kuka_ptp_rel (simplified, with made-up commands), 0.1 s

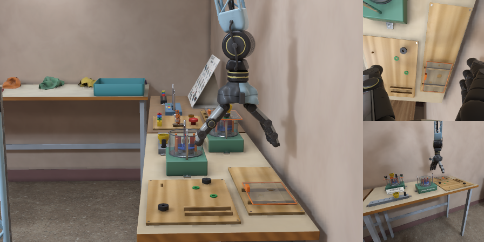R joints 30 73 -2 94 7 13 -24, 608 -330 131, 0 0 -100, 98 -22 0, 152, tips 0 -109 165, 30 107 167, 0 107 167, -30 107 167. Torso joints 909. Camera 5 -1648 484, 31 93 -20, 95 -31 0

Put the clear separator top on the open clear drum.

PTP_REL {A1 1.34, A2 1.01, A3 0.97, A4 -1.93, A5 -3.98, A6 0.83, A7 -5.20}
